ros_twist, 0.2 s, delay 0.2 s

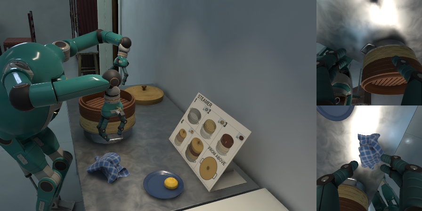R 519 -387 205, 0 0 -100, -72 -69 0, 44, tips 0 -31 146, 12 30 147, -12 30 147. L 413 214 217, -18 -33 -93, 88 -47 -1, 92, tips 0 55 146, 12 -54 147, -12 -54 147. Base. Camera 723 -1291 764, -3 91 -42, 100 5 6

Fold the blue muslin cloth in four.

right_twist: {linear: {x: 0.054, y: -0.025, z: -0.085}, angular: {x: 0.00, y: 0.00, z: 1.04}}
right_gripper: {position: 0.031}
right_thumb: {thumb_x: 0.000, thumb_y: 0.008, thumb_z: 0.004}
right_index: {index_x: 0.000, index_y: -0.006, index_z: 0.004}
right_middle: {middle_x: 0.000, middle_y: -0.006, middle_z: 0.004}
left_twist: {linear: {x: 0.000, y: 0.000, z: 0.000}, angular: {x: 0.00, y: 0.00, z: 0.00}}
left_gripper: {position: 0.093}
left_thumb: {thumb_x: 0.000, thumb_y: 0.000, thumb_z: 0.000}
left_index: {index_x: 0.000, index_y: 0.000, index_z: 0.000}
left_middle: {middle_x: 0.000, middle_y: 0.000, middle_z: 0.000}
cmd_vel: {linear: {x: 0.000, y: 0.000}, angular: {z: 0.00}}
